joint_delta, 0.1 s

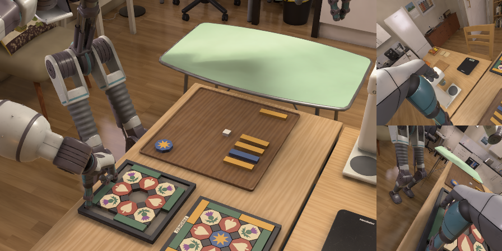R joints 84 71 -84 105 114 -65 -90, 522 -340 36, 0 0 -100, -35 94 0, 78, tips 21 -9 153, 21 123 155, 9 54 93. L joints 93 49 -31 106 58 -106 33, 740 325 499, 0 0 -100, -100 0 0, 119, tips 22 14 152, 30 -130 154, 6 -130 154. Torso joints 464. Camera 1594 -889 1135, -62 52 -59, 65 76 -1

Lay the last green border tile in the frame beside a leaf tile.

R507501508513498505535501t501500500i500501500m500500500
